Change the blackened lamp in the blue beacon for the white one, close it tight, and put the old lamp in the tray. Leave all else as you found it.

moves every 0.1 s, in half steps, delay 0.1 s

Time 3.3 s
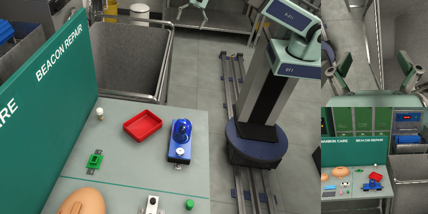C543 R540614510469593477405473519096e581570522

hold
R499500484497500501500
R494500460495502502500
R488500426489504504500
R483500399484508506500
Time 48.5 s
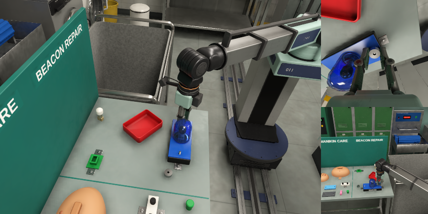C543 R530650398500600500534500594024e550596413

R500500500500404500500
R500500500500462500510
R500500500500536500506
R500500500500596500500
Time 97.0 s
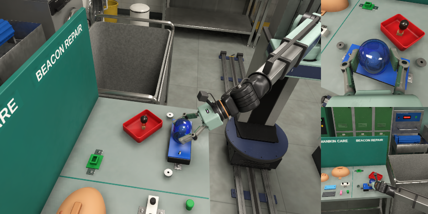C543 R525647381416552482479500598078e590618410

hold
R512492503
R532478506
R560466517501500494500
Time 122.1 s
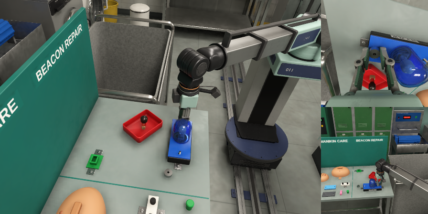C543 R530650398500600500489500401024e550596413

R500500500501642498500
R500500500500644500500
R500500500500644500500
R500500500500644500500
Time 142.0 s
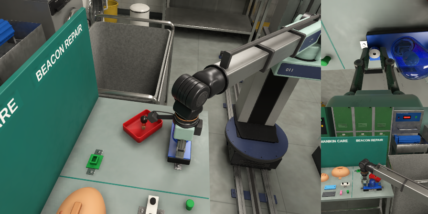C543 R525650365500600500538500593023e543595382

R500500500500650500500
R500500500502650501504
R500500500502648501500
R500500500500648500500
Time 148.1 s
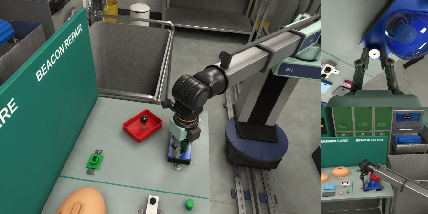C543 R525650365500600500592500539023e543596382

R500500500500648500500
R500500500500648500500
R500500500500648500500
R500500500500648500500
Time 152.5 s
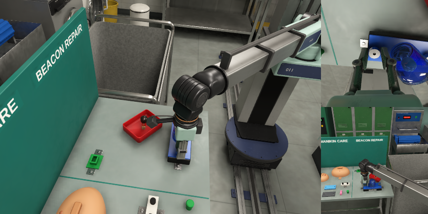C543 R525650365500600500476500597029e543596381

R500500500498450499500
hold
hold
hold
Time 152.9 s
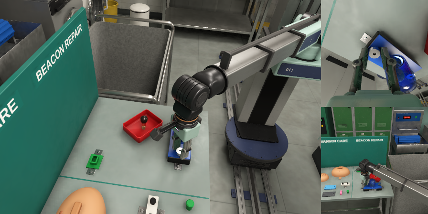C543 R525650365500600500447500585029e543596382

R500500500500502500489
R500500500500512500500
R500500500502552501500
R500500500502598501500
R500500500502628501500
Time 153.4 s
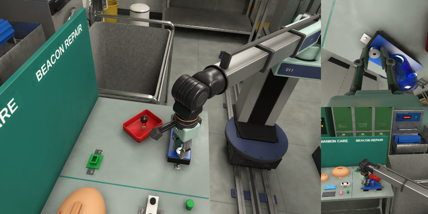C543 R525650365500600500462500592024e543596382

R500500500500640500500
R500500500500642500492
R500500500500644500500
R500500500500644500500
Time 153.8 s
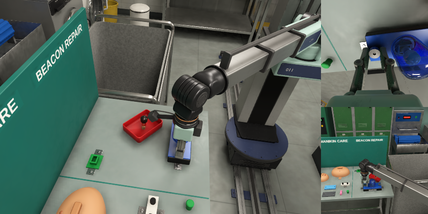C543 R525650365500600500543500590024e543596382

R500500500500644500500
R500500500500644500500
R500500500500642500500
R500500500500642500500
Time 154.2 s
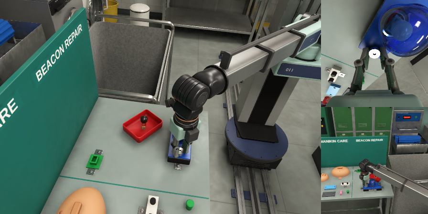C543 R525650365500600499597500526024e543596382

R500500500500642500500
R500500500500644500500
R500500500500644500500
R500500500500644500500
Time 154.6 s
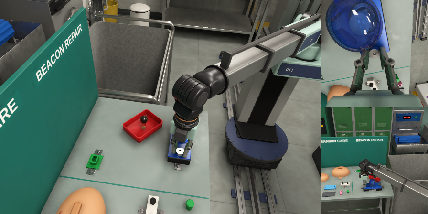C543 R525650365500600499583500444024e543596382

R500500500500644500500
R500500500501644498500
R500500500501644498500
R500500500500642500500
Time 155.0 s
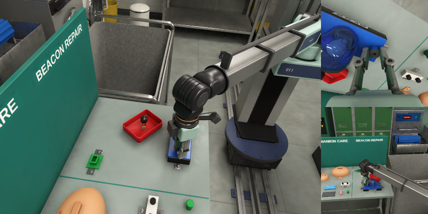C543 R525650365500600500511500401024e543596382

R500500500500642500500
R500500500500644500500
R500500500500644500500
R500500500500644500500
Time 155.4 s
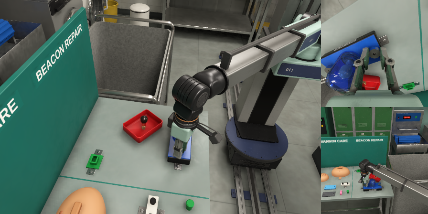C543 R525650365500600500431500427024e543596382

R500500500500642500500
R500500500500644500500
R500500500500636500500
R500500500500594500500
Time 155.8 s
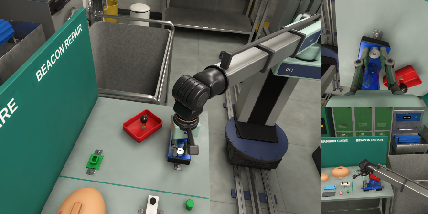C543 R525650365500600500400500505024e543596382

R500500500500536500510
R500500500500462500506
R500500500500404500500
R500500500500368500500
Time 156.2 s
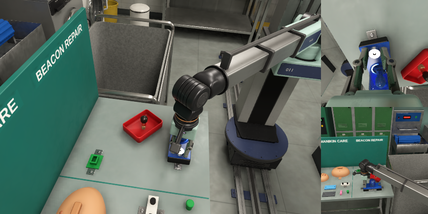C543 R525650365500600500402500519031e543596382

R500500500500356500500
R500500500500352500500
R500500500500352500500
R500500500500352500500
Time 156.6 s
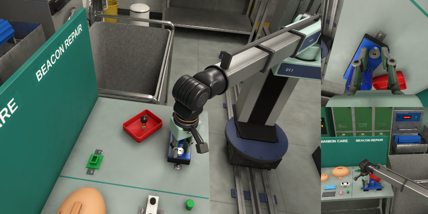C543 R525650365500600500422500438030e543596382

R500500500500352500500
R500500500500352500500
R500500500500352500500
R500500500500352500500
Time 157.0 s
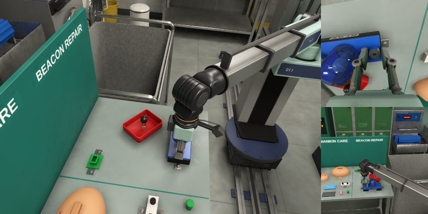C543 R525650365500600500499500400030e543596382

R500500500500350500500
R500500500500350500500
R500500500500352500500
R500500500500352500500
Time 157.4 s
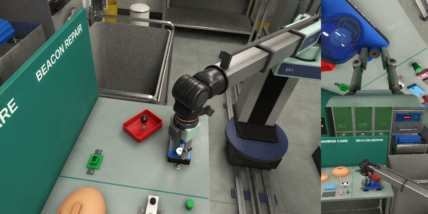C543 R525650365500600499578500437030e543596382

R500500500500352500500
R500500500500352500500
R500500500500352500500
R500500500500352500500
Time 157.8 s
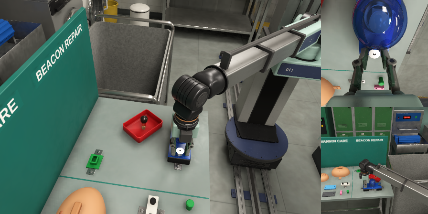C543 R525650365500600500598500521030e543596382

R500500500500352500500
R500500500500352500500
R500500500500352500500
R500500500500352500500
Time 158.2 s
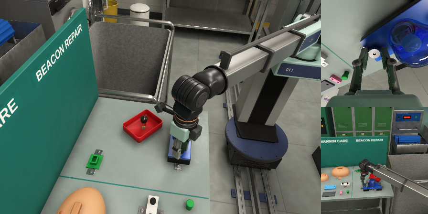C543 R525650365500600500545500589030e543596382

R500500500500360500500
R500500500500404500500
R500500500500460500483
R500500500500536500500
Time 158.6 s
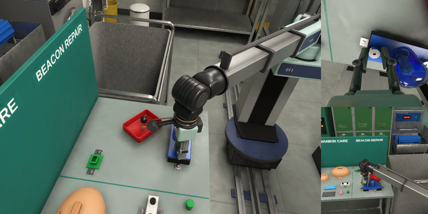C543 R525650365500600501474500596030e543596381

R500500500500596500500
R500500500500632500500
R500500500500646500500
R500500500500648500500
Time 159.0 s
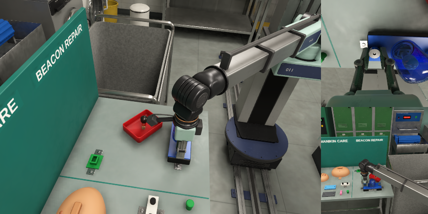C543 R525650365500600500527500596023e543596381

R500500500500648500500
R500500500500648500500
R500500500500648500500
R500500500500648500500
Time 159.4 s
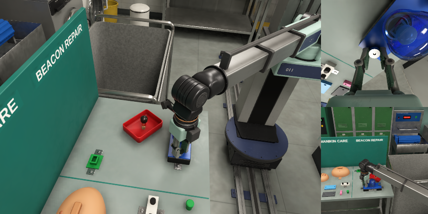C543 R525650365501600500592500539023e543596382

R500500500502648501500
R500500500502648501500
R500500500502648501500
R500500500502648501500
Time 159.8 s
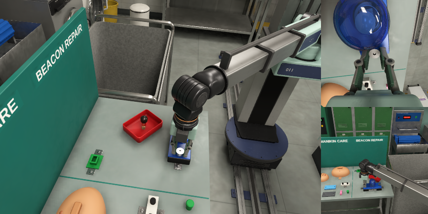C543 R525651365500600500588500453023e543596382

R500500500502650501500
R500500500502650501500
R500500500502648501500
R500500500502648501500
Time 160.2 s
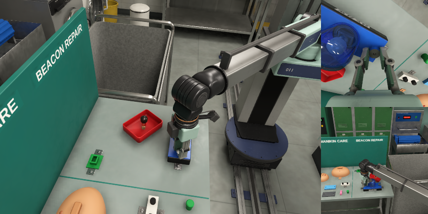C543 R525651365500600500518500402023e543596382

R500500500502648501500
R500500500502648501500
R500500500500648500500
R500500500500644500500
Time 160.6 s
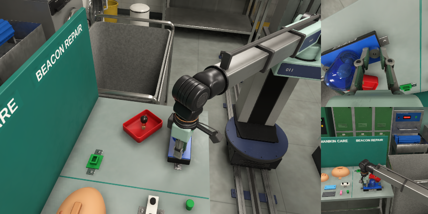C543 R525651365500600500436500424024e543596381

R500500500500638500500
R500500500500624500500
R500500500500610500500
R500500500500574500500
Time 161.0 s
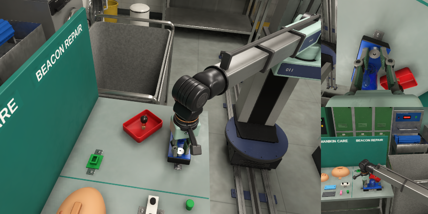C543 R525651365500600500400500493024e543596382

hold
hold
hold
hold
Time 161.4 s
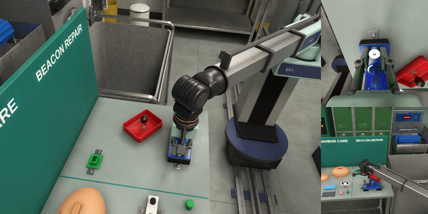C543 R525651365500600500401500515023e543596382

R500500500500504500510
R500500500500504500506
hold
hold
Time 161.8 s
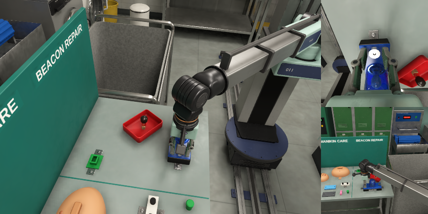C543 R525651365500600500401500517030e543596382

R500486500
R499462502499500502500
R499438511490504507500
R500424524477514516500
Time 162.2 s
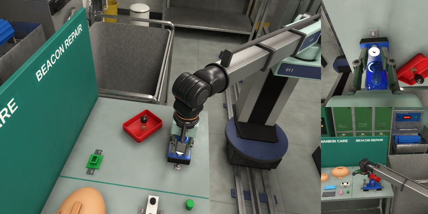C543 R525645365499600499402499517029e544591383

R500428538465522523500
R499440544456526528500
R499452546452526528523
R499458546451526525500
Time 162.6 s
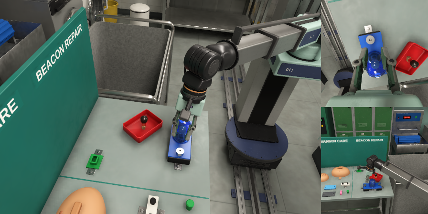C543 R525634372482596477406491532029e553584401

R500458547449524525540
R500456547450524523540
R500456547448522522540
R499456546447522519524
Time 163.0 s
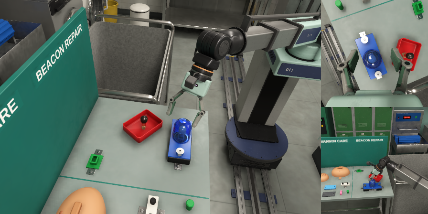C543 R525626380465581453413490549083e564585422

R499460544445520518500
R499462544449518516500
R499470535459512512500
R499480522477506507500
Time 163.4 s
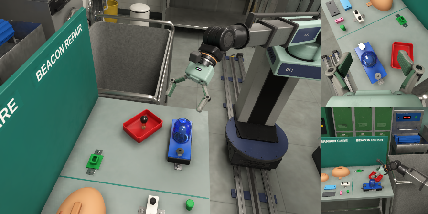C543 R525620388452560436420499560096e572590438

hold
hold
hold
hold
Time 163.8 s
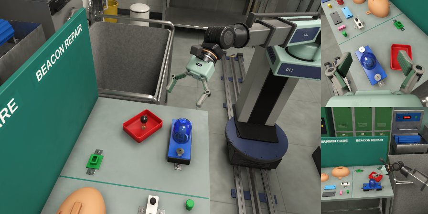C543 R524619388450556434420501560096e573591440

hold
hold
hold
hold
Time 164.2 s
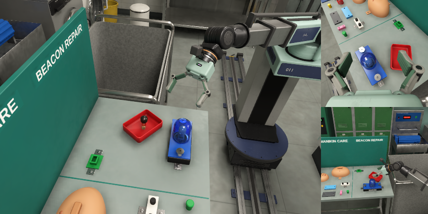C543 R524619388451556434420500560096e573591440

hold
hold
hold
hold
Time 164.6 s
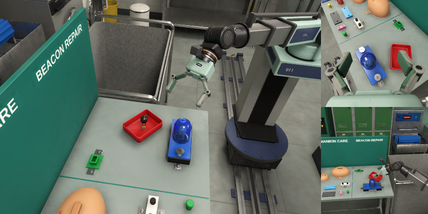C543 R525619388451557434420500560096e573591440

done
